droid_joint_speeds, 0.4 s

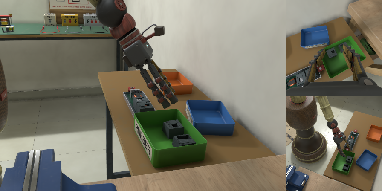R joints 24 37 17 90 111 5 62, 763 -295 145, 58 -17 -79, -27 -96 1, 69. Torso joints 270. Camera 580 -1002 451, 14 91 -40, 99 -13 4

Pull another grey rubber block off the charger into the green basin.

[-0.42, -0.60, 1.06, -0.51, -0.72, -0.73, 1.70, 0.48, -0.001]
